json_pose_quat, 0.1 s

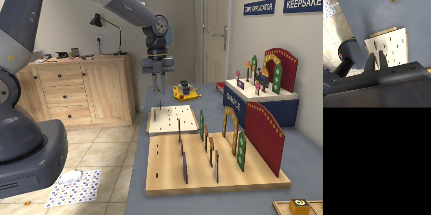R 513 145 94, 0 -2 -100, 96 -28 0, 14. Base. Camera 312 -594 336, 25 89 -37, 95 -29 -7
{"arm": {"position": [0.513, 0.145, 0.094], "rotation": [0.006, 0.801, 0.599, -0.006], "gripper": 0.014}, "base": [0.000, 0.000, 0.000]}

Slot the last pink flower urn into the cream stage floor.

{"arm": {"position": [0.508, 0.102, 0.108], "rotation": [0.006, 0.801, 0.598, -0.007]}}
